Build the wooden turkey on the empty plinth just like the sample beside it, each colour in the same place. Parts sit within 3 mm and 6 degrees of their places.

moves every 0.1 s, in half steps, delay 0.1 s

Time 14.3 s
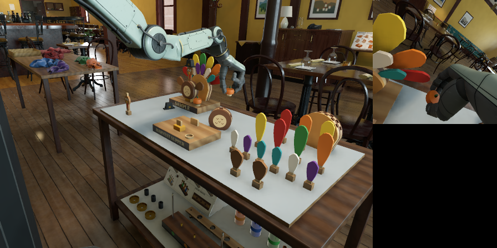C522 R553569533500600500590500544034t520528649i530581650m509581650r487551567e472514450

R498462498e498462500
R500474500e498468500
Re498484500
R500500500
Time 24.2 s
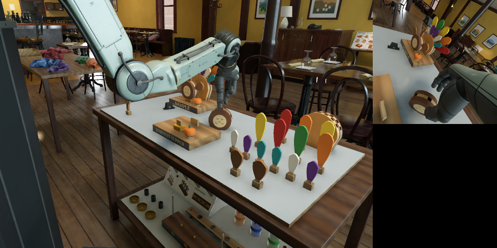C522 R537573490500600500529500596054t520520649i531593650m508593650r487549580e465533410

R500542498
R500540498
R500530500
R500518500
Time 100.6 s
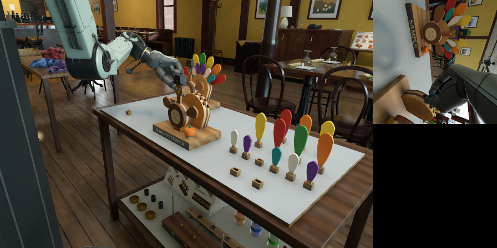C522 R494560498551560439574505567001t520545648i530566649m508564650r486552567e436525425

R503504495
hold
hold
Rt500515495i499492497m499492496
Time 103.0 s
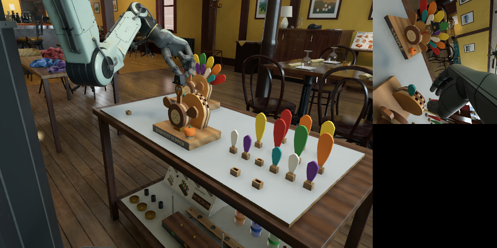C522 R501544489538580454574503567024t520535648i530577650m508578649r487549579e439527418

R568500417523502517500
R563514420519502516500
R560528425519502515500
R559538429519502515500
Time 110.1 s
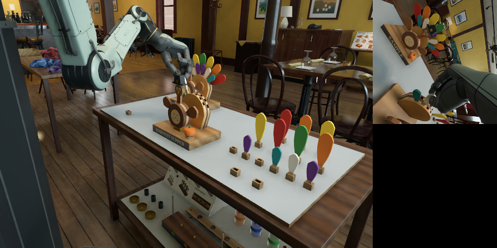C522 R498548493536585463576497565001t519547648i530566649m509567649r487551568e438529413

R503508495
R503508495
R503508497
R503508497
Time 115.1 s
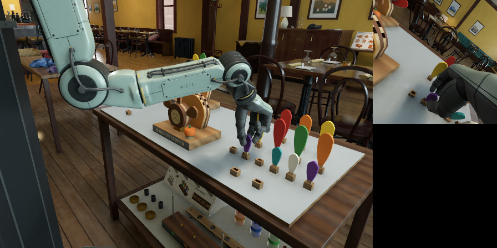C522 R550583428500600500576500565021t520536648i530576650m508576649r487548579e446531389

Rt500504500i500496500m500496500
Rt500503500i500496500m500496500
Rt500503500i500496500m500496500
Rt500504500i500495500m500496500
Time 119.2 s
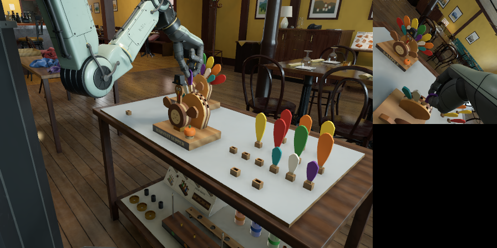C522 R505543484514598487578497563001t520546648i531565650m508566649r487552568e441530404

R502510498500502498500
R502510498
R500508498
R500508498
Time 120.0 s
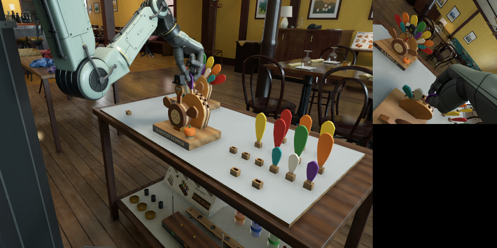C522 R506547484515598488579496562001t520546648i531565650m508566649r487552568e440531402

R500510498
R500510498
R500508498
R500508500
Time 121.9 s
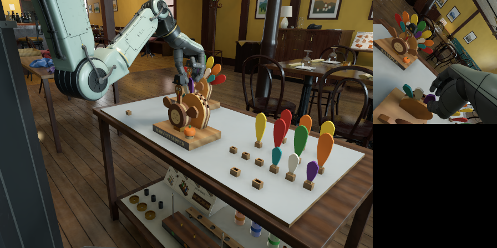C522 R506547483515598488578496562023t519535648i531577650m508577649r487550575e440531401

R528472467502498502500r500498504
R547494445
R559512427503500503500
R565524420503500505500
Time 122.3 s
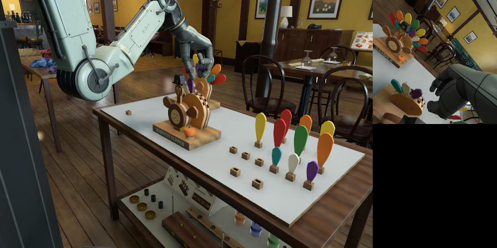C522 R514542475514598489578496563024t520535648i531577650m508578649r487548579e441531400

R565528420503500505500
R564526422
R565526420502500502500
R567528419503498503500
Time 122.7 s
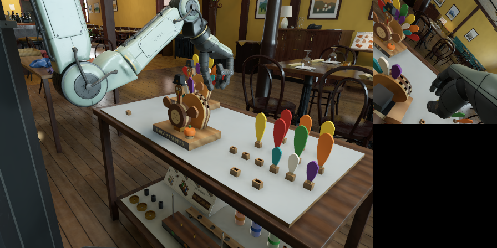C522 R528548457510599492578497563024t520535648i531577650m508578649r487548579e441532394

R567528419
R565526420502500502500
R564524422502500502500
R567526421502500502500
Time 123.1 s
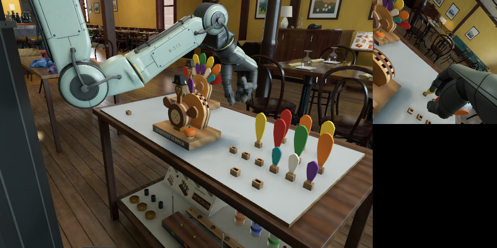C522 R543555438507600494577498564024t519535648i531577650m508578649r487548579e444532391

R567526421502500502500
R564526422502500502500
R565526420502500502500
R567528419503500503500
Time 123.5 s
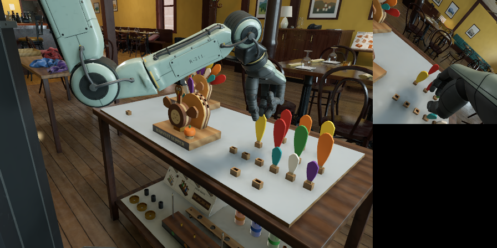C522 R558561421505600496577499564024t519535648i531577650m508578649r487548579e452530390

R567526421
R564526422502500502500
R564526422502500502500
R564526422502500502500
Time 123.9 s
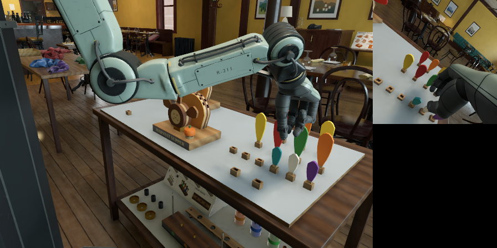C522 R572567403502600499577499564024t519535648i531577650m508578649r487548579e465527385

R554532434502498502500
R539538451
R520546474
R506548491
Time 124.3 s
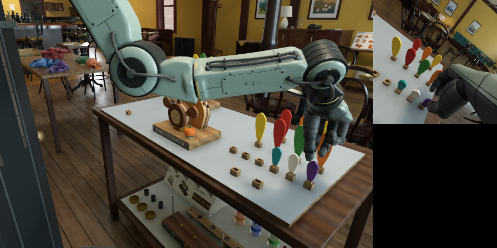C522 R583575390500600500576500565024t519535648i531577650m508578649r487548579e478521379

R500538500
R500522502
R500510502
hold
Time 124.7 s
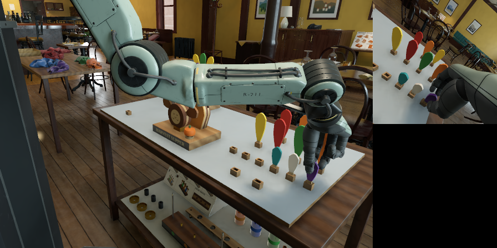C522 R584582389500600500576500565024t519535648i531577650m508578649r487548579e479521379

hold
R500500500
Rt500501500i500498500m500499500
Rt500504500i500495500m500496500
hold
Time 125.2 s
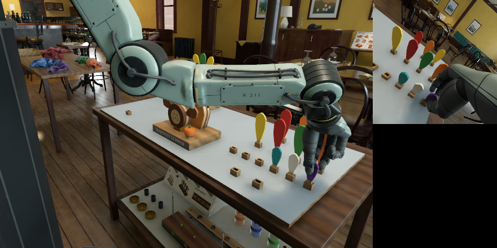C522 R584582389501600500576500565023t520535648i531576650m508577649r487548579e479521379

Rt500504500i500495500m500496500
Rt500503500i500495500m500496500
Rt500503500i500495500m500496500
Rt500503500i499494500m500496500
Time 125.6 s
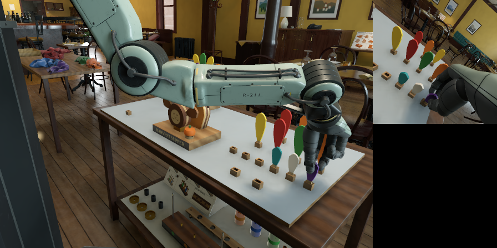C522 R584582389501600500576500565012t520540648i531569650m508571650r487548579e479521379

Rt500503500i499494500m500496500
Rt500503500i500495499m500496500
Rt500504500i500499499m500496500
Rt500499500m500496500
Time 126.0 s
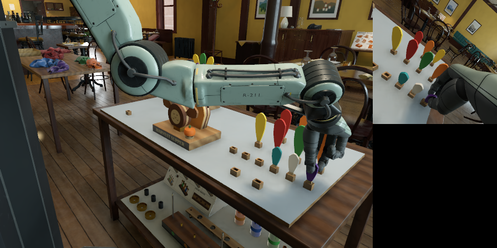C522 R584582389501600500576500565004t520542649i531564650m508567650r487548579e479521379

Rt500503499i499498499m500499499
Rt501510497i499494498m500497498r500501498
Rt501518494i498491497m500495497r500500496
R500498500t502519493i498490497m500493496
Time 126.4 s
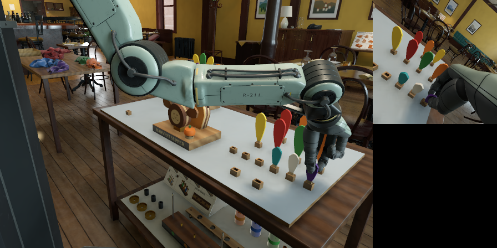C522 R584582389501600500576500565002t520543648i531564649m508565649r487549578e479521379

R500488500t502518494m499492496r500500497
R500474500r500500497
R500452500r500500497
R500430502r500501497
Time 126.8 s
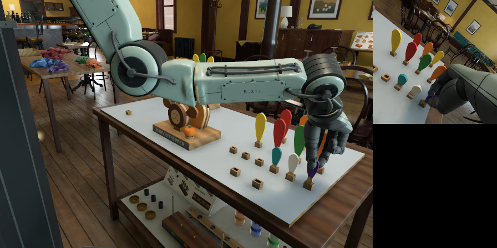C522 R584578389501600500576500565001t520544648i531563650m508565649r487548574e478521379

R497416514502500502500r500501497
R491414531
R484430556502500502500r500501497
R474450578503500503500
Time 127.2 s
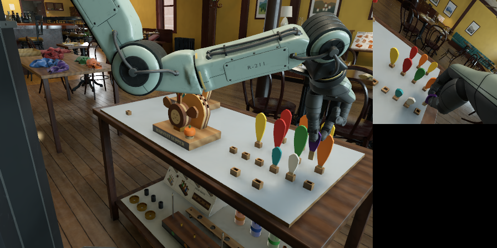C522 R582560394500600501576499565001t520544648i531563650m508565649r487549570e479521380

R467466593505500503500
R462476596505500505500r500502498
R455480592
R444482588505502503500
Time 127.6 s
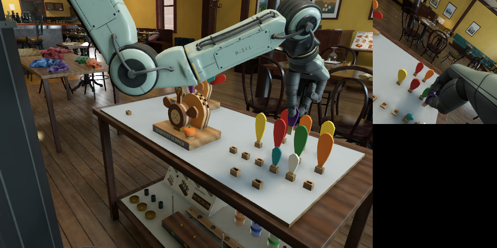C522 R574553415498600503576499565001t519544648i531563650m508565649r487552567e475523386

R434480584505502503500
R431480581505500505500
R431482579505500505500
R434482576505500503500
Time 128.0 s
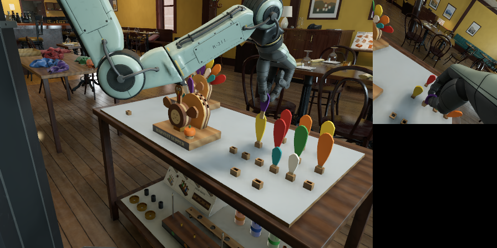C522 R560548434496600507577499564001t519544648i531563650m508565649r487552567e466526392

R434480577505500503500
R429480579505500505500
R426480576505500505500
R423482571505500503500
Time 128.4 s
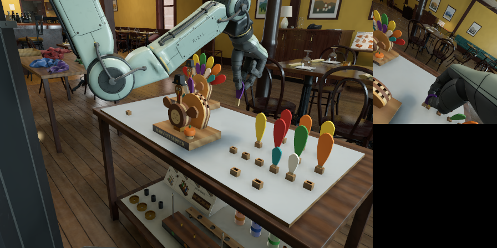C522 R544544451493599510577499563001t519544648i531563650m508565649r487552567e458529395

R418482564505500503500
R412482554505500505500
R412482548505500505500
R420484546
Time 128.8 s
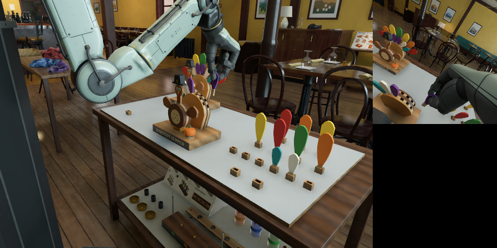C522 R525540465491599513578499563001t519544648i531563650m508565649r487552567e449530397

R444496541503498503500
R470508532
R489516520502500502500
R500516510
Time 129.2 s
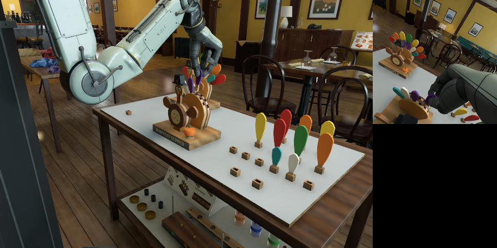C522 R514540473490598515577499563001t519544648i531563650m508565649r487552567e444531396

hold
hold
hold
R500502500502502498500
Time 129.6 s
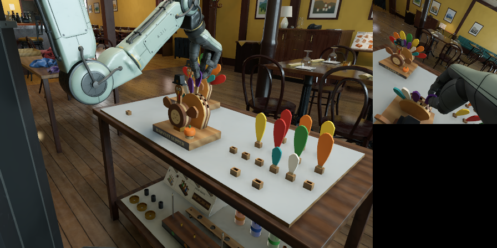C522 R514541474489598515578499563001t519544648i531563650m508565649r487552567e443531396

R500506500505508497500
R498508500504510499500t503517494i497490496m500493497
R498508502504506499500
R500510502502504498500
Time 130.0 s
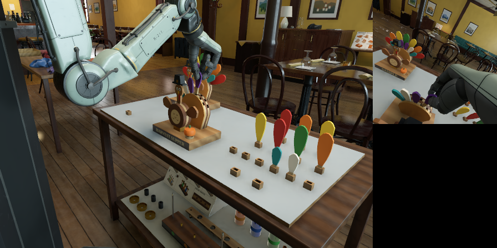C522 R514542474491598518581496559001t519544648i531563650m508565649r487552567e441532394

R500510502
R500510500
R500510500
R498510502
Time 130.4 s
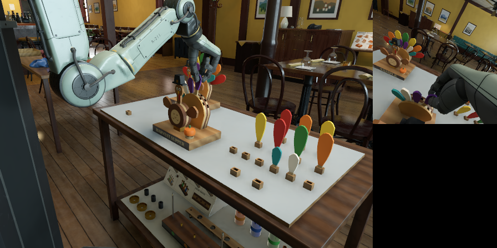C522 R514545475492598519581495558001t519544648i530563650m508565649r487552567e439532393

R498510502
R500508502
R500508502
R498510502
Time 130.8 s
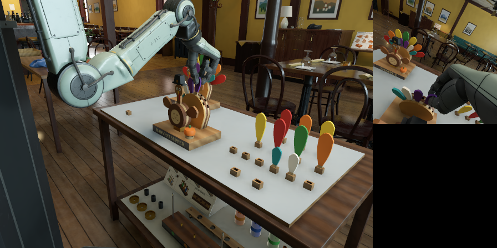C522 R514547475492598519581495558001t519544648i530563650m508565649r487552567e439532392

R498510500
R498510500
R500508502
R500506502
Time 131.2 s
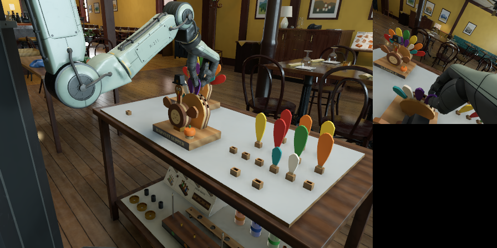C522 R513549475492598519581495558001t519544648i530563650m508565649r487552567e438532392

hold
hold
R500502500t501509498i499495498m500497499
Rt499500500i500499500m500499500
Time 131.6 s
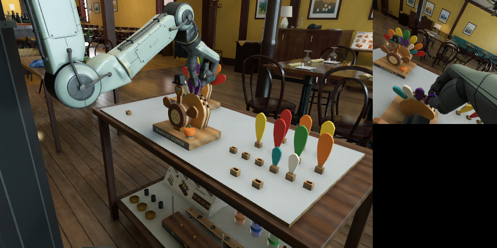C522 R513549475492598519581495558001t519544648i530563650m508565649r487552567e438532392

Rt500499500i500501500m500501500
hold
Rt501500500i500501500m500501500
Ri500502500m500501500
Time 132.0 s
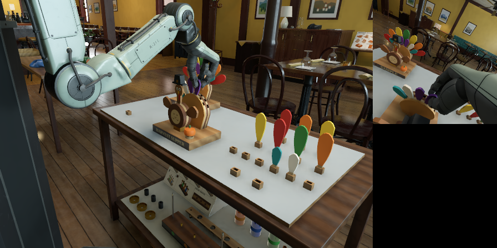C522 R513549475492598519581495558005t519542649i530565650m508566650r487552567e438532392

R500498500t500496500i500506500m500506500r500500501
R500496500t500491500i500512500m500509500r500498505
R502488500i500511500m500509500r500498506
R503480497t500495500r500499506
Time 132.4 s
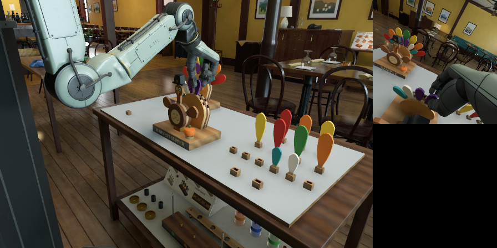C522 R513549475492598519581495558019t519536649i531574650m508574650r487551570e438532392

R506470483498500500500t500499500r500499506
R509464467t500501500r500499506
R515480442496498499500r500498505
R520504418
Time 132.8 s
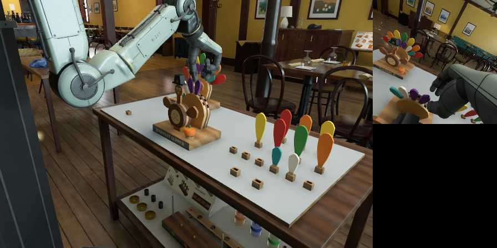C522 R515542470493598518581495558025t519534649i531578650m508577650r487549578e439532393

R525522407496498499500
R531528406495498497500
R542532411493498496500
R552534415492498498500
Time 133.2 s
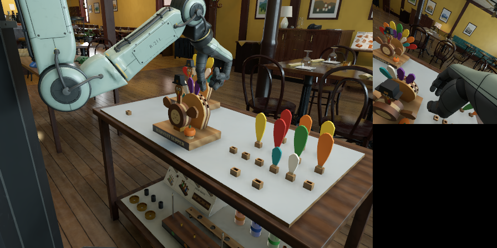C522 R521547449494599515580496560024t519534649i530578650m508577650r487548580e435532388

R561536419492498498500
R564536422493498496500
R564534422493498496500
R565534420493498496500
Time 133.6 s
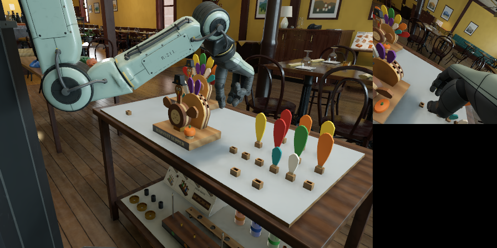C522 R535555431495599510579497561024t519535649i530578650m508577650r487548580e438532388

R564534422493498496500
R566534424493498496500
R572532432495498497500
R581532438495498497500
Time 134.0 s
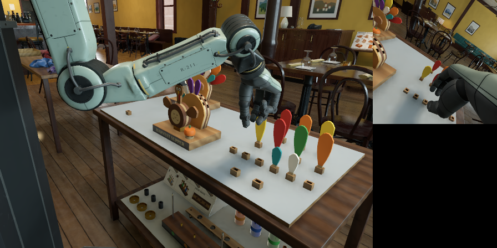C522 R550563413497600506578499563024t519535649i530578650m508577650r487548580e447531387

R585532447493498496500
R585530457493498496500
R575534467495498497500
R559540476497500495500
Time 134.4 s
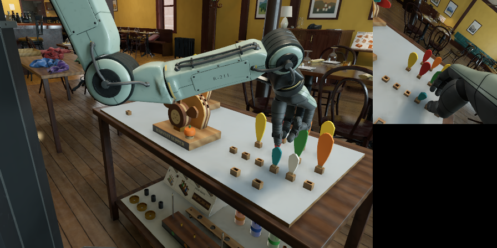C522 R569570402498600502576500565024t519535649i530578650m508577650r487548580e463527384

R534548485497500495500
R511550494
R502538502
R499524504
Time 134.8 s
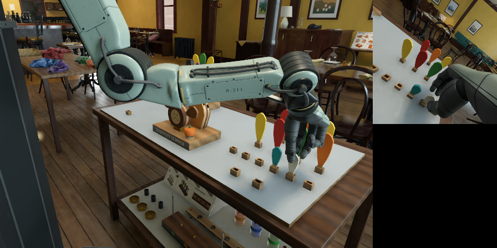C522 R575581399499600501576500565024t519535649i530578650m508577650r487548580e470525383

R500512502
hold
hold
Rt500502500i500497500m500499500
Rt500505500i500494500m500495500
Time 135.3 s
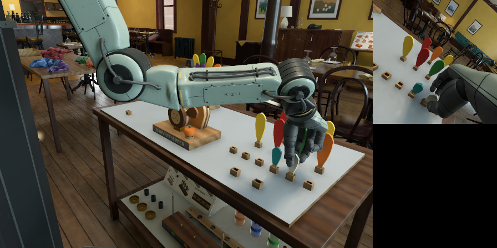C522 R575583399500600500576500565024t519535649i530578650m508577650r487548580e470525383

Rt500505500i500494500
Rt500505500i500494499m500495500
Rt500504500i500494500m500495500
Rt500504500i500494500m500495500
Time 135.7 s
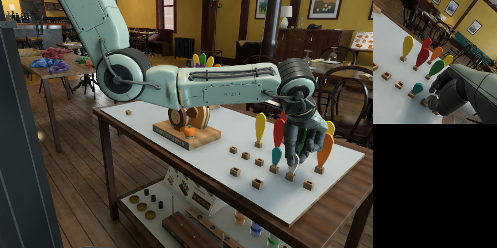C522 R575583399500600500576500565013t519540649i531571650m508572650r487548580e470525383

Rt500504500i500495500m500495500
Rt500504500i500494500m500495500
Rt500500499m500495500
Rt500505499i499497499m499499499
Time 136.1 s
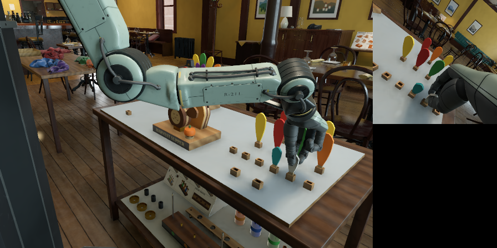C522 R575583399500600500576500565004t520543649i531565651m509567650r487548580e470525383

Rt501513496i498495497m499497497r500501497
Rt502521493i498493496m499494496r500500496
R500498500i498492496m499492496
R500488500t503519493i498490496m499491496r500500497
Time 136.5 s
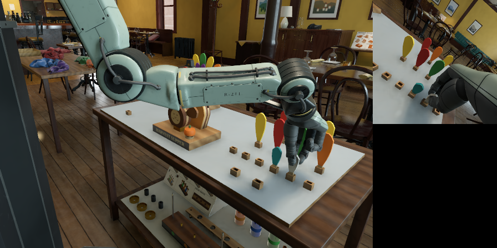C522 R575583399500600500576500565002t519545648i530565650m508566649r487549577e470525383

R500474500t502518494r500500497
R500452500m500491496r500500497
R498430502r500501497
R492416508502500502500r500501497
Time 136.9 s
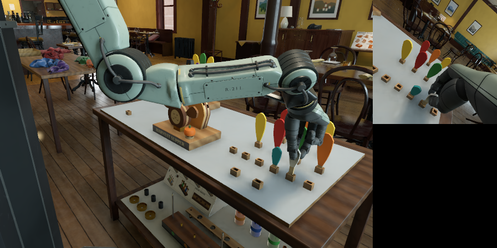C522 R575577399500600500576499565001t519546648i530565650m508566649r487548573e470525383

R481412520505500505500
R463424537508500508500r500501497
R446442551512500511500
R434458565515500514500
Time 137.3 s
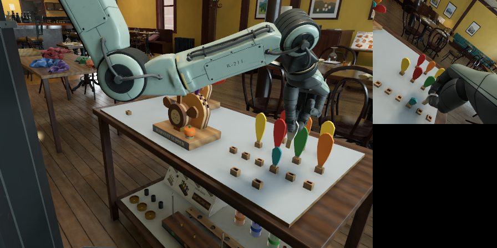C522 R571558404498600504576499565001t519546648i530565650m508566649r487550570e469525384

R429468572517502516500r500502499
R427474572517502516500
R425474571517500514500
R427474570517500514500
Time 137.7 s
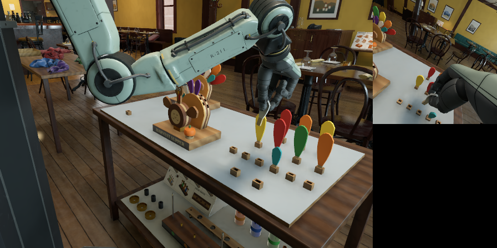C522 R555550419488598515577499564001t519546648i530565650m508566649r487552568e462528387

R429476570517500516500
R427476570517500516500
R427476570517500514500
R427474572517500514500
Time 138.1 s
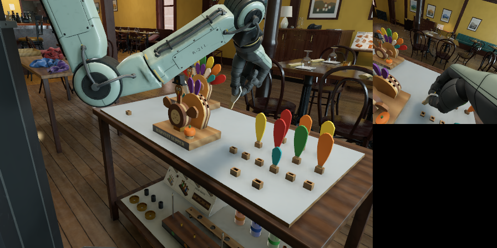C522 R538544435479594527577499563001t519546648i530565650m508566649r487552568e453530389

R431476573517500514500
R447488574516500512500
R467506573512502509500
R488526565507500506500
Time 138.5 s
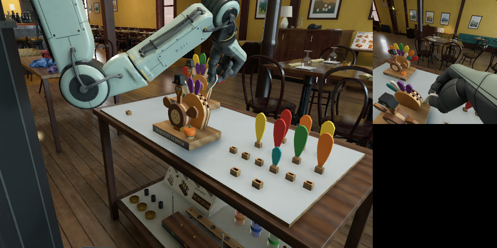C522 R523539452470588538578499563001t519546648i530565650m508566649r487552568e446531390

R502538554503500503500
R507534534
R503522515
R499510504
